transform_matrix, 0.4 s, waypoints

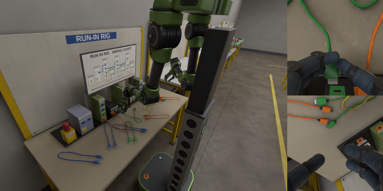R 345 -450 247, 41 8 -91, 41 87 26, 28, tips 0 -23 146, 12 22 147, -12 22 147. L 485 96 66, 13 -3 -99, 8 100 -2, 4, tips 0 10 143, 12 -3 141, -12 -19 148. Base. Camera -255 831 843, 50 -71 -50, -80 -60 5
right matrix: -0.814 0.414 0.408 0.345 0.482 0.873 0.076 -0.450 -0.325 0.259 -0.910 0.247; gripper: 0.028; thumb: 0.000 -0.023 0.146; index: 0.012 0.022 0.147; middle: -0.012 0.022 0.147
left matrix: -0.989 0.076 0.130 0.485 0.072 0.997 -0.035 0.096 -0.132 -0.025 -0.991 0.066; gripper: 0.004; thumb: 0.000 0.010 0.143; index: 0.012 -0.003 0.141; middle: -0.012 -0.019 0.148
base: 0.000 0.000 0.000

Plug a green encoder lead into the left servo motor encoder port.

right matrix: -0.814 0.413 0.409 0.345 0.480 0.874 0.072 -0.450 -0.327 0.255 -0.910 0.247; index: 0.012 0.023 0.147; middle: -0.012 0.023 0.147
left matrix: -0.993 -0.002 0.122 0.456 -0.002 1.000 0.002 0.093 -0.122 0.001 -0.993 0.021; gripper: 0.000; thumb: 0.000 0.001 0.139; index: 0.012 -0.003 0.142; middle: -0.012 -0.003 0.143
